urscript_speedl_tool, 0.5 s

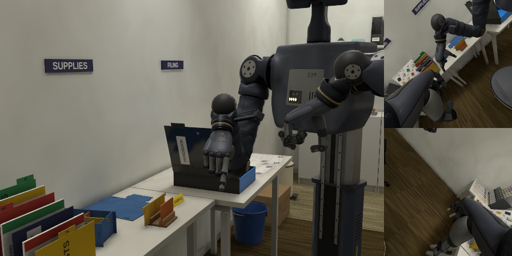R 84 310 1051, 0 100 0, -21 0 -98, 72, tips 15 -12 123, 15 105 124, 6 44 74, -10 40 67, -22 39 60. L 256 203 911, 0 100 0, 82 0 -57, 20, tips 16 -22 107, 17 -71 107, 6 -44 74, -10 -40 66, -21 -39 60. Base. Camera 577, 0 15 99, 100 1 0

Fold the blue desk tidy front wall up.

speedl(in_tool([-0.001, -0.001, -0.001, 0.00, 0.00, 0.00]), a=5) # right
rq_move(66) # right
set_thumb([0.000, 0.000, 0.000]) # right
set_index([0.000, 0.000, 0.000]) # right
set_middle([0.000, 0.000, 0.000]) # right
set_ring([0.000, 0.000, 0.000]) # right
set_little([0.000, 0.000, 0.000]) # right
speedl(in_tool([0.000, 0.000, 0.000, 0.00, 0.00, 0.00]), a=5) # left
rq_move(201) # left
set_thumb([0.000, 0.000, 0.000]) # left
set_index([0.000, 0.000, 0.000]) # left
set_middle([0.000, 0.000, 0.000]) # left
set_ring([0.000, 0.000, 0.000]) # left
set_little([0.000, 0.000, 0.000]) # left
set_base([0.260, -0.033, -0.513])
